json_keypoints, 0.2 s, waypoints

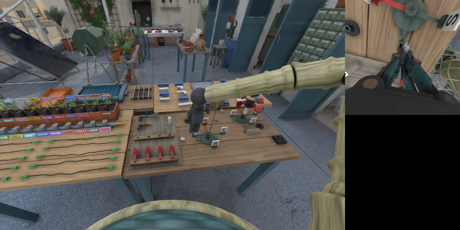R 638 -124 117, 0 0 -100, -99 -12 0, 5. Base. Camera 134 0 677, 75 0 -66, 1 -100 0
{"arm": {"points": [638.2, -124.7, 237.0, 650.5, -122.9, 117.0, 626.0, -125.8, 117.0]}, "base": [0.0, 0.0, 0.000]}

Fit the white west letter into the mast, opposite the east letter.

{"arm": {"points": [647.3, -122.1, 236.7, 657.3, -120.5, 116.7, 637.4, -122.9, 116.7]}}
